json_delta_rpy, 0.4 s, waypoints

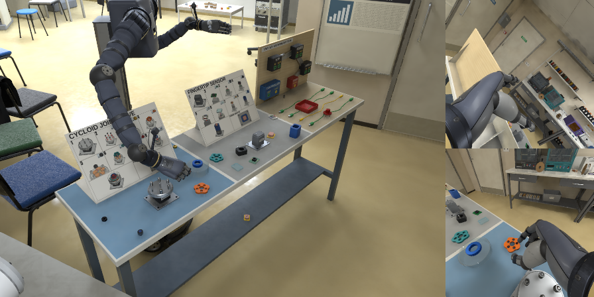R 268 -650 112, 28 52 -81, 90 -44 3, 17, tips 15 25 124, 15 69 125, 7 44 74, -9 40 66, -21 39 60. L 460 166 465, 35 -93 -7, -94 -35 -6, 96, tips 15 12 123, 21 -106 124, 4 -106 125, -13 -107 122, -28 -104 102. Base. Camera 354 -1759 963, 6 83 -56, 100 -6 1

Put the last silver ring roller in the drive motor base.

{"right": {"position": {"x": 0.0, "y": 0.9, "z": 0.2}, "rotation": {"roll": -0.1, "pitch": 0.1, "yaw": 0.0}, "thumb": {"thumb_x": 0.1, "thumb_y": -0.2, "thumb_z": 0.0}, "index": {"index_x": -0.1, "index_y": 0.1, "index_z": 0.0}, "middle": {"middle_x": 0.0, "middle_y": 0.0, "middle_z": 0.1}, "ring": {"ring_x": -0.1, "ring_y": 0.0, "ring_z": 0.0}, "little": {"little_x": 0.2, "little_y": 0.0, "little_z": 0.1}}, "left": {"position": {"x": -0.3, "y": 1.8, "z": -0.5}, "rotation": {"roll": -0.1, "pitch": 0.0, "yaw": 0.0}}, "base": {"forward": 66.9, "left": 6.4, "turn_left": 11.4}}
